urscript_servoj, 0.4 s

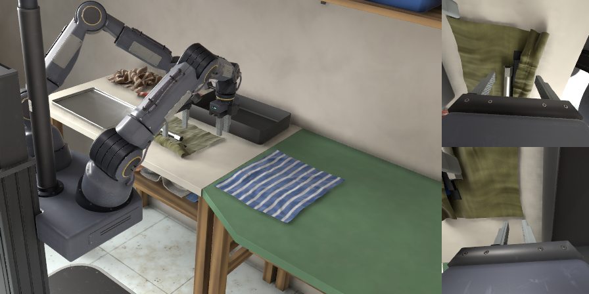R joints -6 52 5 67 -26 67 -70, 597 -148 45, 0 0 -100, 100 0 0, 28. L joints -25 50 11 85 -29 61 -40, 470 -36 56, 0 0 -100, -100 1 0, 88. Torso joints 417. Base. Camera -753 -1172 919, 70 53 -49, 63 -77 7
servoj([-0.0984, 0.9105, 0.0905, 1.1613, -0.4546, 1.1658, -1.2137]) # right
rq_move(190) # right
servoj([-0.4337, 0.8645, 0.1912, 1.4819, -0.5082, 1.0630, -0.6960]) # left
rq_move(52) # left
set_torso([0.417])
set_base([0.000, 0.000, 0.0000])

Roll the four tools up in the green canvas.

servoj([-0.1144, 0.9242, 0.0897, 1.1615, -0.4559, 1.1577, -1.1941]) # right
servoj([-0.3177, 0.8619, 0.1834, 1.3950, -0.5111, 1.1127, -0.8478]) # left
rq_move(131) # left
set_base([0.000, 0.000, -0.0001])
